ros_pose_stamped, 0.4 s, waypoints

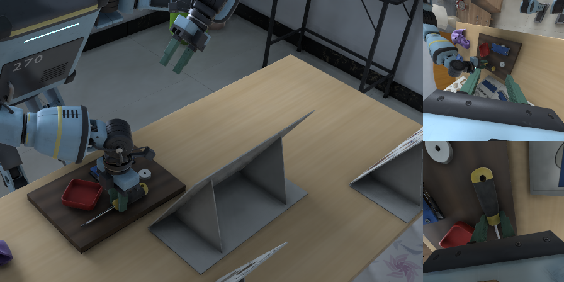R 581 -97 820, 0 -1 -100, 100 -1 0, 27. L 466 172 1070, 1 -67 -74, 0 74 -67, 55. Base. Camera 1439 -730 1895, -52 58 -63, 70 71 8
right_pose: {position: {x: 0.5807, y: -0.0970, z: 0.8201}, orientation: {x: 0.709, y: 0.705, z: -0.003, w: 0.007}}
right_gripper: {position: 0.0266}
left_pose: {position: {x: 0.4658, y: 0.1721, z: 1.0705}, orientation: {x: -0.002, y: 0.934, z: -0.358, w: 0.003}}
left_gripper: {position: 0.0550}
base: {forward: 0.0000, left: 0.0000, turn_left: 0.000}

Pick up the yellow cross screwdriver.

right_pose: {position: {x: 0.5658, y: -0.0873, z: 0.8735}, orientation: {x: 0.709, y: 0.704, z: 0.029, w: -0.027}}
right_gripper: {position: 0.0000}
left_pose: {position: {x: 0.4658, y: 0.1721, z: 1.0700}, orientation: {x: -0.002, y: 0.934, z: -0.358, w: 0.003}}
base: {forward: 0.0002, left: -0.0003, turn_left: 0.000}
